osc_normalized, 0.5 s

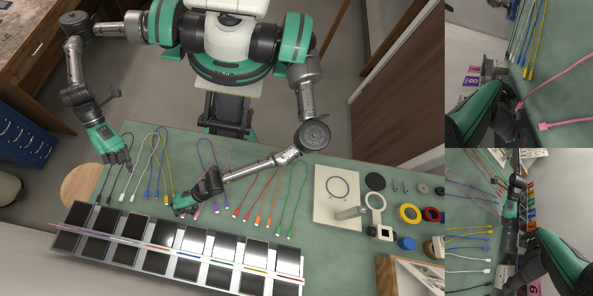R 476 -278 236, 34 -16 -93, 43 90 0, 72, tips 15 -12 123, 15 105 124, 6 44 74, -10 40 66, -22 38 60. L 574 -64 39, 55 -1 -84, 1 100 0, 5, tips 18 -33 106, 18 -60 108, 6 -45 63, -10 -43 56, -22 -42 50. Base. Camera 671 110 909, -41 -9 -91, -20 98 0

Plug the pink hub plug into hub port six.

[0.000, 0.000, 0.000, 0.000, 0.000, 0.000, -0.50, 0.000, 0.000, 0.000, 0.000, 0.000, 0.000, 0.000, 0.000, 0.000, 0.000, 0.000, 0.000, 0.000, 0.000, 0.000, 0.040, -0.003, -0.038, 0.000, 0.000, 0.000, 1.00, 0.000, 0.000, 0.000, 0.000, 0.000, 0.000, 0.000, 0.000, 0.000, 0.000, 0.000, 0.000, 0.000, 0.000, 0.000, 0.000, 0.000, 0.000]
